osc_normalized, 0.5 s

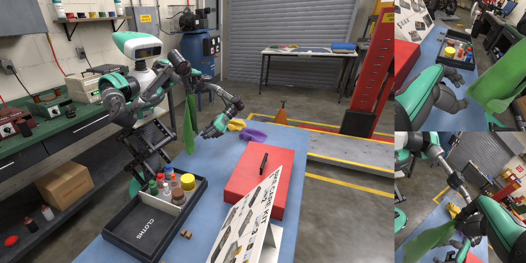R 472 -81 355, -6 23 -97, -25 94 24, 0, tips 15 41 125, 24 48 125, 7 50 126, -10 43 56, -22 42 51. L 531 -72 141, -72 -27 -64, -42 91 9, 32, tips 15 -23 124, 24 -70 125, 7 -70 125, -10 -40 66, -22 -39 60. Base. Camera 1036 -825 663, -51 70 -49, 82 57 -5

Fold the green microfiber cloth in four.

[0.000, 0.000, 0.000, 0.000, 0.000, 0.000, 1.00, 0.000, 0.000, 0.000, 0.000, 0.000, 0.000, 0.000, 0.000, 0.000, 0.000, 0.000, 0.000, 0.000, 0.000, 0.000, -0.046, -0.003, -0.006, 0.000, 0.000, 0.000, 0.33, 0.000, 0.000, 0.000, 0.000, 0.000, 0.000, 0.000, 0.000, 0.000, 0.000, 0.000, 0.000, 0.000, 0.000, 0.000, 0.000, 0.000, 0.000]
